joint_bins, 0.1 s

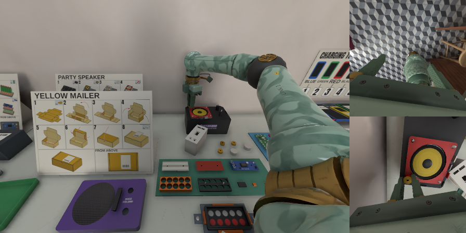R joints -46 122 48 62 142 -101 141, 561 -538 933, 0 0 -100, -93 38 0, 19. L joints 64 137 -55 135 139 -87 64, 239 479 958, 1 0 -100, 57 -82 1, 110. Torso joints 211. Base. Head -44 34. Camera 188 -62 1262, 60 -57 -56, -69 -72 0

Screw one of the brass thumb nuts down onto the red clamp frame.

118 125 146 128 122 121 133 0 128 127 127 128 127 128 129 255 129 128 128 128 128 128
